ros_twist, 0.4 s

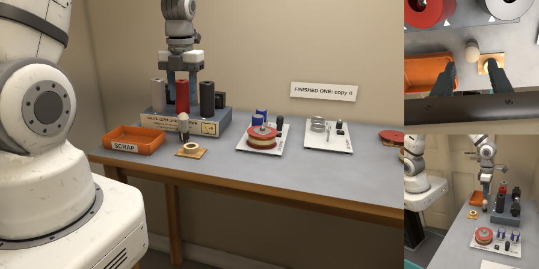R 510 48 134, 0 0 -100, 16 -99 0, 46. Camera -131 -380 356, 79 46 -40, 49 -87 -2

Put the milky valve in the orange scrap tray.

twist: {linear: {x: -0.004, y: -0.002, z: -0.020}, angular: {x: 0.00, y: 0.00, z: 0.00}}
gripper: {position: 0.046}
